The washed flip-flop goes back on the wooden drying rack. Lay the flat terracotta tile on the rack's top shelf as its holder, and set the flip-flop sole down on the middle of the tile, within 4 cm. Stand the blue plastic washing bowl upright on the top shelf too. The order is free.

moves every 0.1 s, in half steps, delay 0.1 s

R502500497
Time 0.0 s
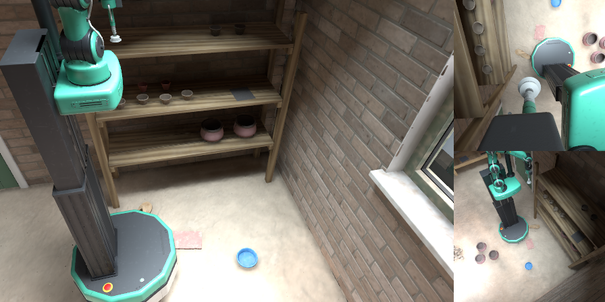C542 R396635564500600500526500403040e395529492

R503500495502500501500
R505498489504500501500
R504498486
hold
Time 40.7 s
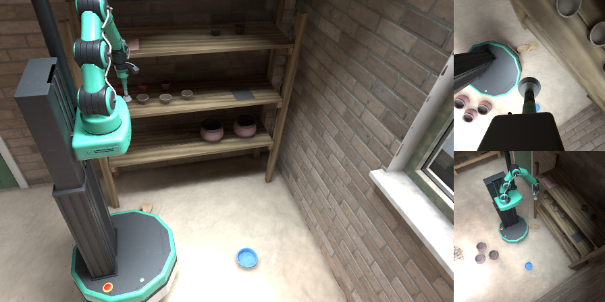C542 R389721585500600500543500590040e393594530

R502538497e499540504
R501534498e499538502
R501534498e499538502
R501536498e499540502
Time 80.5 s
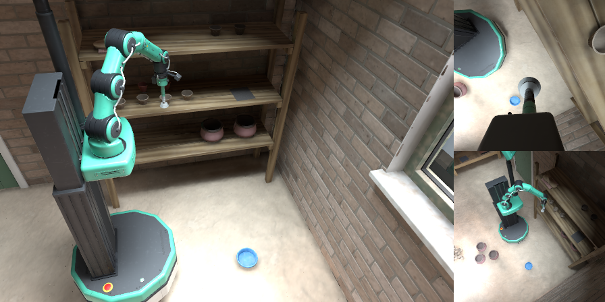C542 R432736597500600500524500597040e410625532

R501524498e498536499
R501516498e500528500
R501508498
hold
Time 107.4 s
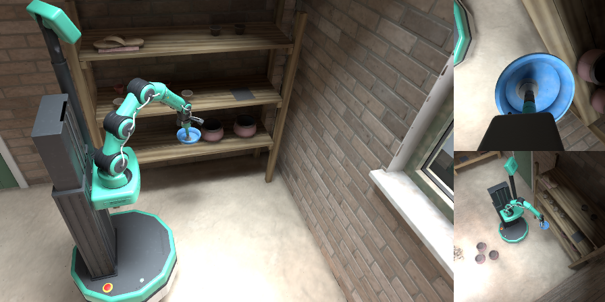C542 R462789595506598521521478595000e424673529

R502464501e498460499
R502458501e498458496
R500462500e498460496
R500464500e499462497
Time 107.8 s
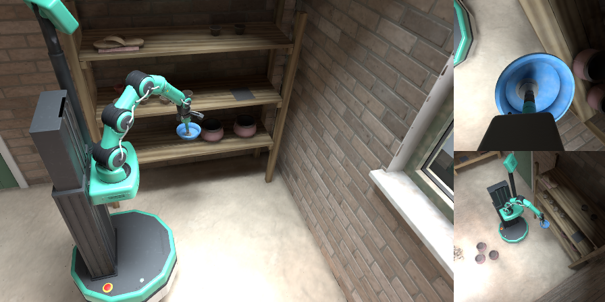C542 R462780595506597522521478595000e424665529

R502464501e498460499
R502460501e499460497
R502464501e498462499
R502464501e498462499
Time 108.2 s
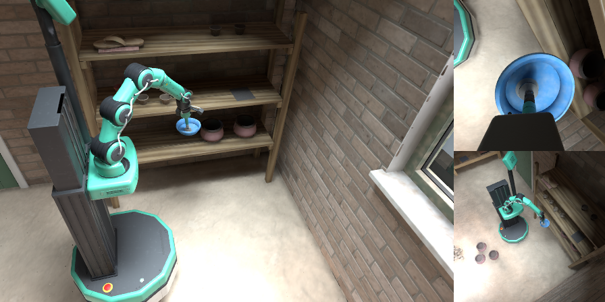C542 R462772595506598521521478595000e424657529

R502464501e498460499
R502460501e499458497
R502462501e498460499
R502462501e499460497
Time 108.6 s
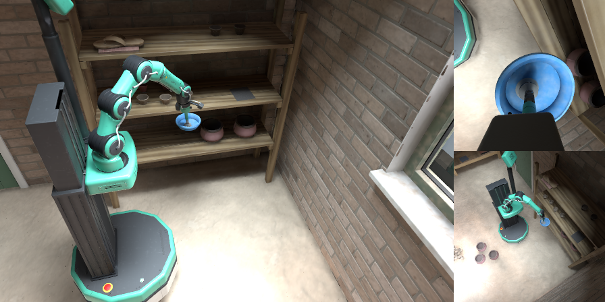C542 R462764595506598521521478595000e424649529

R502464501e498460499
R502464501e498460499
R502462501e499460497
R502462501e499460497
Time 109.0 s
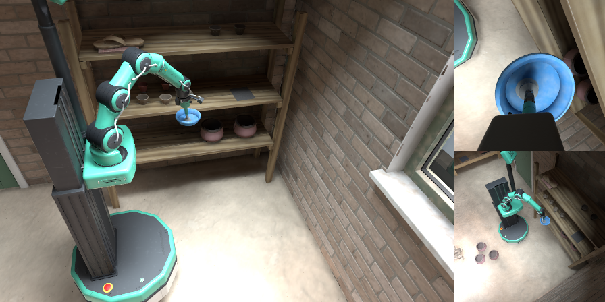C542 R462756595506598521521478595000e424640530

R502462501e499460497
R502462501e499460497
R502462501e499460497
R502464501e498460499
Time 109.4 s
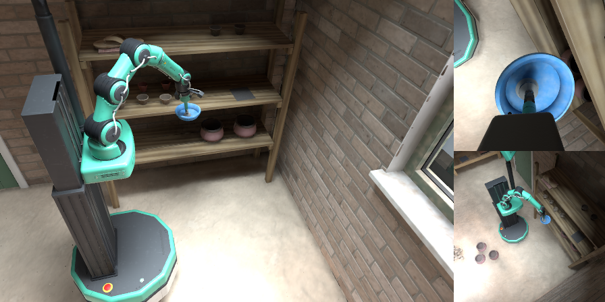C542 R462748595506598521521478595000e424632529

R502462501e498460499
R502462501e498460499
R502462501e498460496
R502466501e498462499
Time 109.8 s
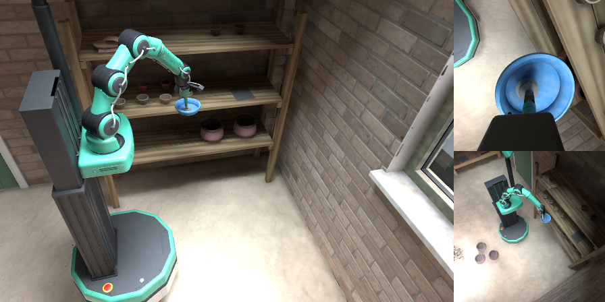C542 R462740595506598521521478595000e424624530

R502466501e498462499
R502470501e500464500
R502478501e502470501
R502486501e500478500
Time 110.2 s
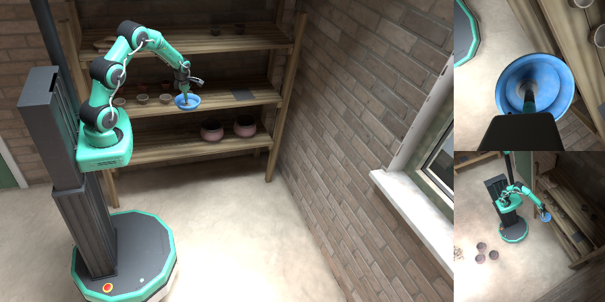C542 R462733595506598521521478595000e424616530

hold
R502498501
hold
hold
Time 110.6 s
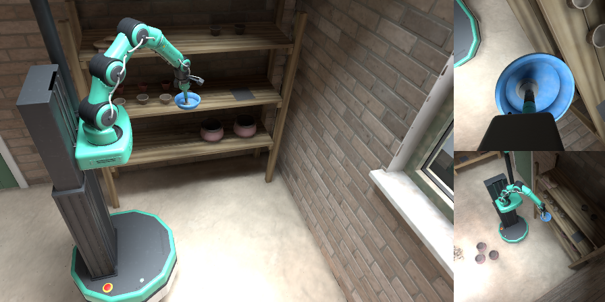C542 R462732595506598521521478595000e425614530

hold
R502498501
R502494501e498490499
R502486501e498482499
R502476501e498474499
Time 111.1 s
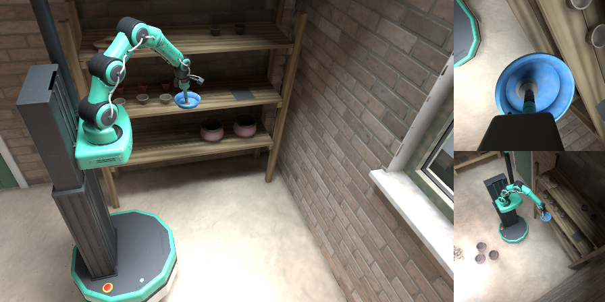C542 R462730595506598521521478595000e425613530

R502468501e498466496
R502458501e496460495
R502454501e496458495
R502458501e498460496
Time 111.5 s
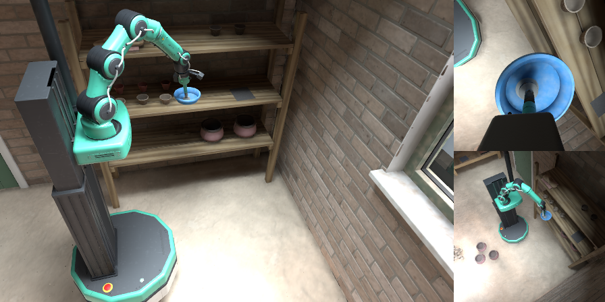C542 R462723595506597522521478595000e424607530

R502462501e499462497
R502468501e498464499
R502468501e498464499
R502468501e498464499
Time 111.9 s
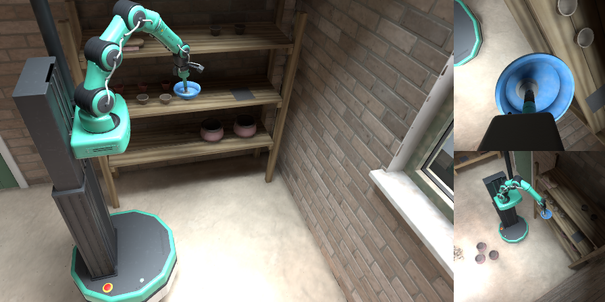C542 R462715595506598521521478595000e424599529

R502466501e499462497
R502464501e499462497
R502464501e499462497
R503462502e498462496
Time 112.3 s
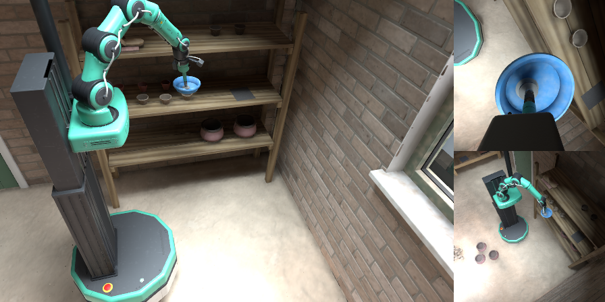C542 R462707595506598521521478595000e424591530

R503466502e499464497
R502464501e499462497
R502464501e499460497
R502466501e498462499
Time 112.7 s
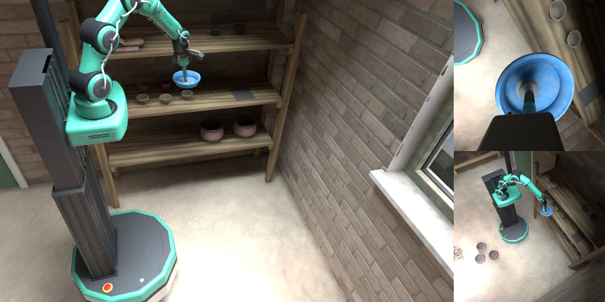C542 R462699595506598521521478595000e424583529

R502466501e498464499
R502468501e498464499
R503466502e498462499
R502464501e498462499
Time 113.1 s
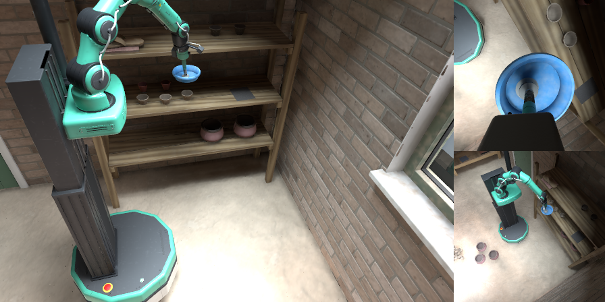C542 R462692595506598521521478595000e424576530

R502464501e498462496
R502464501e498462496
R502466501e499464497
R503468502e499464497
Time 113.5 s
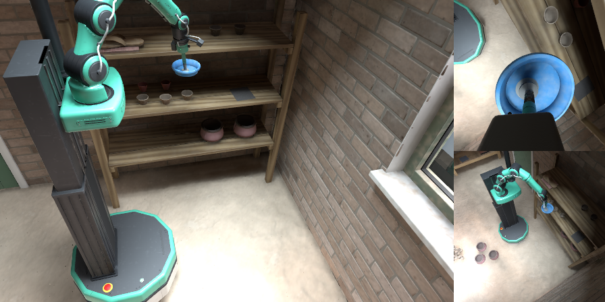C542 R462684595506598521521478595000e424568529

R503466502e499464497
R502466501e499464497
R502466501e499464497
R502468501e498464499
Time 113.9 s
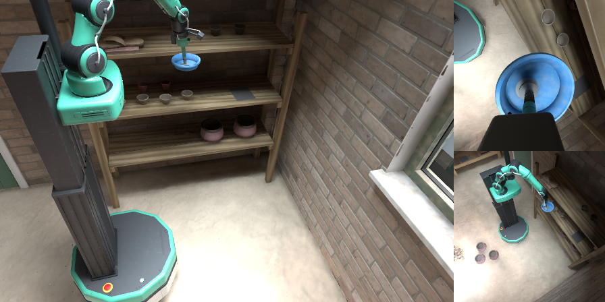C542 R462676595506598521521478595000e424561529

R502468501e498464499
R502466501e499462497
R502466501e498462499
R503472502e500466500
